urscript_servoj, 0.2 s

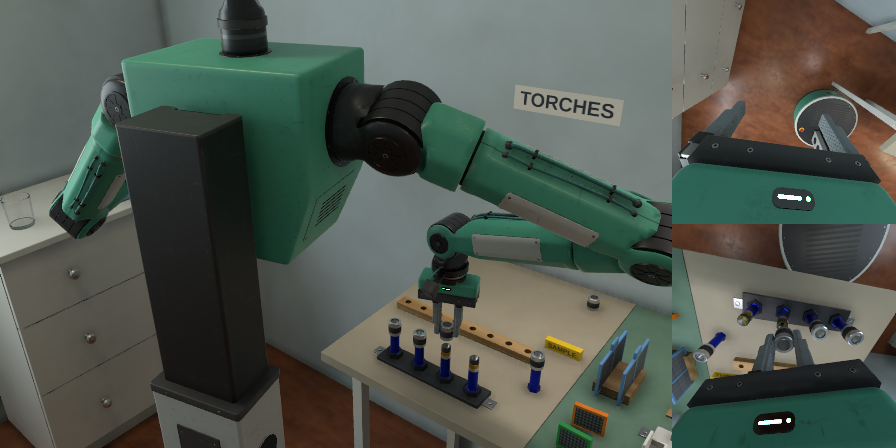R joints 21 69 -75 138 36 -75 -112, 251 -282 913, 0 0 -100, -10 100 0, 26. L joints 2 44 5 110 47 -110 10, 453 479 993, 0 0 -100, 0 -100 0, 110. Torso joints 816. Base. Camera -763 -580 1661, 79 42 -44, 45 -89 -4
servoj([0.3738, 1.2101, -1.3088, 2.4170, 0.6345, -1.3172, -1.9619]) # right
rq_move(194) # right
servoj([0.0418, 0.7608, 0.0934, 1.9129, 0.8132, -1.9205, 0.1797]) # left
rq_move(0) # left
set_torso([0.816])
set_base([0.000, 0.000, 0.0000])

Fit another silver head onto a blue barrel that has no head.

servoj([0.4188, 1.2199, -1.3830, 2.4119, 0.6186, -1.2870, -2.3746]) # right
rq_move(207) # right
set_base([0.000, 0.000, 0.0001])
